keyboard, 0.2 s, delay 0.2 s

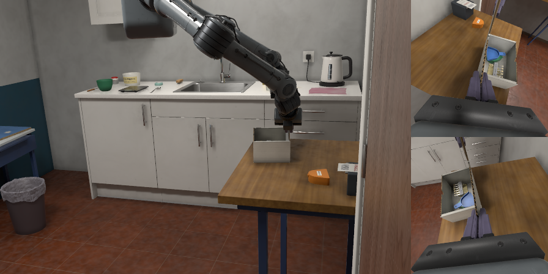R 295 412 1496, 17 65 74, 97 0 -23, 6. L 335 402 1818, 0 64 -77, -100 0 0, 6. Base. Camera 572, -1 28 96, 100 5 0

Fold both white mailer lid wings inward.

R> a7 w3 e6 x6 L> a5 s1 q6 x6
